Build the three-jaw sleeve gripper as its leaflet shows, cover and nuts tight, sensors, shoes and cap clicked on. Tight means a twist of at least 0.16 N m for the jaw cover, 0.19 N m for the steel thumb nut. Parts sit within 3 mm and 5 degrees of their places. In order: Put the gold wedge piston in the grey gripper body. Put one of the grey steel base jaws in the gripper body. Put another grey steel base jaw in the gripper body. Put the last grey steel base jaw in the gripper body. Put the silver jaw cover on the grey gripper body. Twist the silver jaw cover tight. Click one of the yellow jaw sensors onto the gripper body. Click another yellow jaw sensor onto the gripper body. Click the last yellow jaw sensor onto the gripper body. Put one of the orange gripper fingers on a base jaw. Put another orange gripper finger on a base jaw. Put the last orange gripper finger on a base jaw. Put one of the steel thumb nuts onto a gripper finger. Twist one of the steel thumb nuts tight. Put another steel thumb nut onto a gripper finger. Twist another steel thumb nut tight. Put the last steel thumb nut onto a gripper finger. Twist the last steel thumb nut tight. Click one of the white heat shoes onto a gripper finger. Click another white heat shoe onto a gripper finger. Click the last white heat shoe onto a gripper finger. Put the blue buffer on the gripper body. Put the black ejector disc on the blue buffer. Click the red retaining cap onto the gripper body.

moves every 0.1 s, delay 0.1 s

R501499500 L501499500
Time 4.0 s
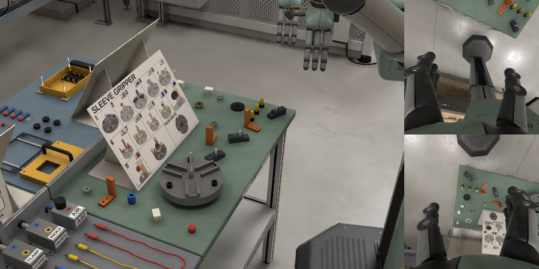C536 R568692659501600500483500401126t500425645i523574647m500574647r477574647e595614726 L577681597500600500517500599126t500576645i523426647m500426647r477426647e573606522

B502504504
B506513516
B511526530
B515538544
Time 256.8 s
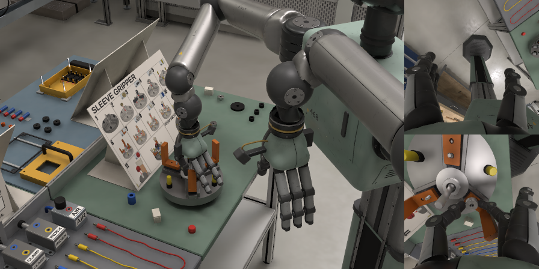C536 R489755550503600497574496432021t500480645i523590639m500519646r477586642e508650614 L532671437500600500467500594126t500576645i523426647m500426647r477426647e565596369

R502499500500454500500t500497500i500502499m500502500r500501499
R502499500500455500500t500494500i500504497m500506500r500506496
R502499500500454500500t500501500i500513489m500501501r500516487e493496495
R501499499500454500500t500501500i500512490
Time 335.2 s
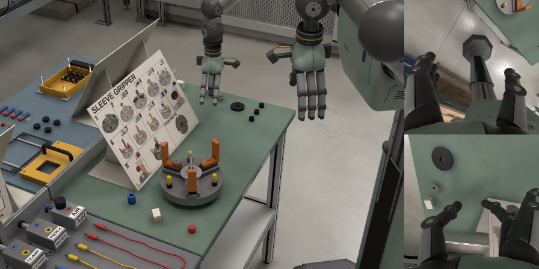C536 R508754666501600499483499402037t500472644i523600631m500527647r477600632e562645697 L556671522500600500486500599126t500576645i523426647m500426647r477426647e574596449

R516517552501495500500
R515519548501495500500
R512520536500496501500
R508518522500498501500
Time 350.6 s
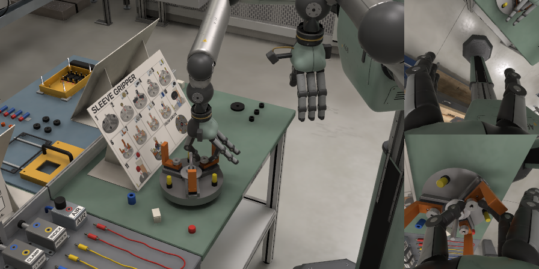C536 R499755570506600499599494488023t500479645i523598633m500520647r477598633e516646631 L556671521500600501486499599126t500576645i523426647m500426647r477426647e574596449

R502500500500536500500t500511496i500496503m500484494r500497502
R502500500500544500500t500511496i500494505m500484494r500495504
R501499500501546500500i500494505r500496503
R501499500501546500500t500509497i500493505m500486495r500498502
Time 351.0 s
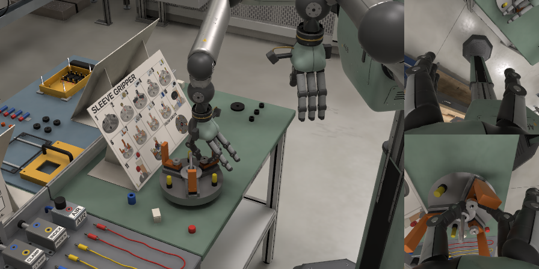C536 R499755570505600497585494448019t500481645i523596634m500518646r477592638e517649633 L556671521500600501486499599126t500576645i523426647m500426647r477426647e574596449

R501499500500546500500t500508497m500487496r500498501e501510505
R501499500500546500500m500488496
R501499500500542500500i500496503
R501500500500527500500t500507497i500495503m500489496r500502499
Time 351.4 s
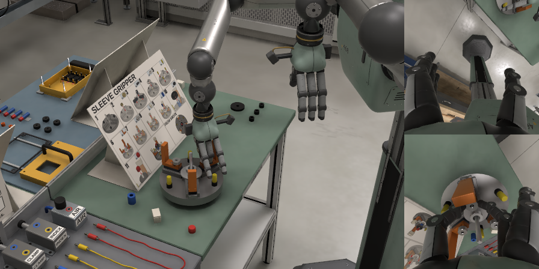C536 R499755570503600496532495405019t500481645i523589639m500518646r477587641e517653636 L556671521500600501486500599126t500576645i523426647m500426647r477426647e574596449

R501500501500510500500t500507498i500497502
Rt500506498i500500499m500491497
Rt500504499i500501499m500494498r500503498
Rt500502499i500501499m500496499
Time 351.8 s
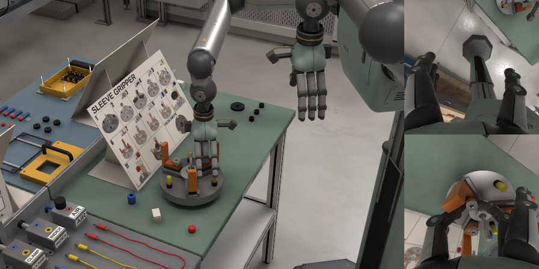C536 R499755570503600495508495400019t500481645i523586642m500518646r477588641e518655637 L556671521500600501486499599126t500576645i523426647m500426647r477426647e574596449

Rt500501500i500500501m500498500r500501500
R501499500500498500500t500500499m500499500r500499501
R501499500500482500500t500499500m500500499
R501499500500464500500m500501500e498491493
R500499501500456500500t500499500
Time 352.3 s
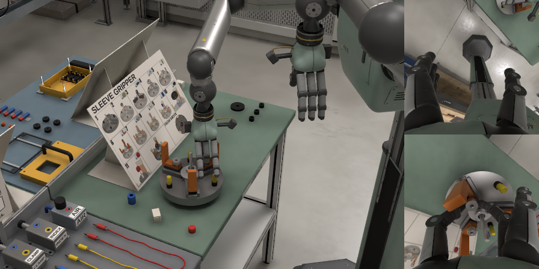C536 R499755570503600496520495402022t500480645i523587642m500520647r477588641e518655637 L556671522500600500486500599126t500576645i523426647m500426647r477426647e574596449

R501499500499455500500t500497500m500503500
R501499500499454500500t500493500i500505496m500506500r500505497e498488491
R501499501499454500500t500502500i500517487m500498500r500515488
R500498501499454500500t500503499i500516488m500496499
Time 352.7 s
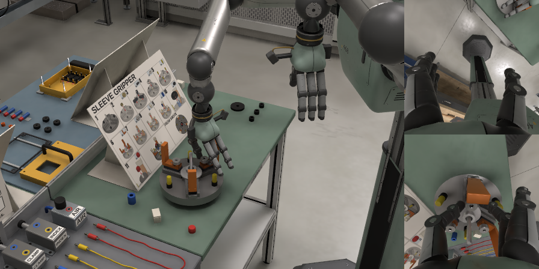C536 R499755570505600497577494436028t500477645i523587641m500522647r477589640e517650634 L556671521500600500486500599126t500576645i523426647m500426647r477426647e574596449

R501499501500457501500t500508498i500508494m500489497r500509493
R501499500500473501500t500501500i500504496m500499500r500507494
R501499500500493500500i500502498m500499500
R501499501500517500500t500505499i500500499m500492498r500501499e499502501
